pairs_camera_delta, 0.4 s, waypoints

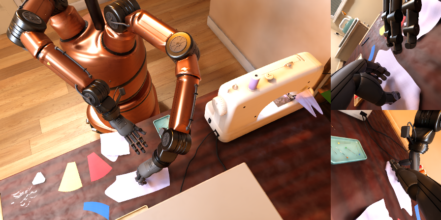R -130 97 940, 8 54 84, 69 58 -43, 25, tips 47 87 63, 22 121 81, 3 129 85, -15 121 82. L -58 227 894, 6 54 84, 91 -38 18, 37, tips 12 -14 104, 17 -64 106, 4 -64 105, -11 -64 102. Camera 1635, -7 -53 -85

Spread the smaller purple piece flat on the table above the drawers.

R: position x=+0 y=+0 z=+0 grip=-1 thumb thumb_x=+0 thumb_y=+0 thumb_z=-1 index index_x=+0 index_y=+1 index_z=-1 middle middle_x=+0 middle_y=-1 middle_z=+1 ring ring_x=+0 ring_y=-1 ring_z=+0 | L: position x=+1 y=+6 z=+12 rotation rx=+0.0 ry=+0.0 rz=+0.0 grip=-1 thumb thumb_x=+0 thumb_y=+0 thumb_z=+0 index index_x=+0 index_y=+0 index_z=+0 middle middle_x=+0 middle_y=+0 middle_z=+0 ring ring_x=+0 ring_y=+0 ring_z=+0
